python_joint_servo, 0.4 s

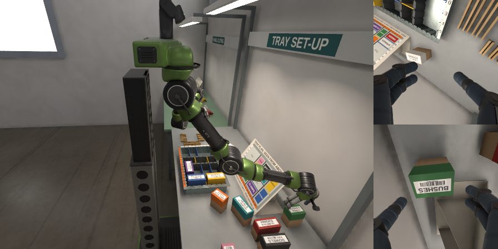R joints 16 31 53 30 -51 155, 695 -311 995, -1 26 -97, -100 -5 0, 97, tips 0 -58 146, 12 56 146, -12 56 146. L joints 57 4 118 0 -106 -126, 350 501 1135, 35 -42 -84, -20 84 -50, 59, tips 0 39 145, 12 -38 147, -12 -38 146. Torso joints 842. Base. Camera 27 -919 1791, 11 89 -45, 99 -11 2
right.servo_j([0.271, 0.549, 0.920, 0.522, -0.899, 2.706])
right.gripper.move(0.097)
right.move_thumb(0.000, -0.058, 0.146)
right.move_index(0.012, 0.056, 0.146)
right.move_middle(-0.012, 0.056, 0.146)
left.servo_j([0.997, 0.064, 2.055, -0.001, -1.850, -2.194])
left.gripper.move(0.059)
left.move_thumb(0.000, 0.039, 0.145)
left.move_index(0.012, -0.038, 0.147)
left.move_middle(-0.012, -0.038, 0.146)
torso.move(0.842)
base.move(0.000, 0.000, 0.000)

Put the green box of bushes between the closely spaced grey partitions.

right.servo_j([0.274, 0.637, 0.649, 0.619, -0.752, 2.559])
right.gripper.move(0.092)
right.move_thumb(0.000, -0.055, 0.145)
right.move_index(0.012, 0.051, 0.146)
right.move_middle(-0.012, 0.051, 0.146)
left.gripper.move(0.060)
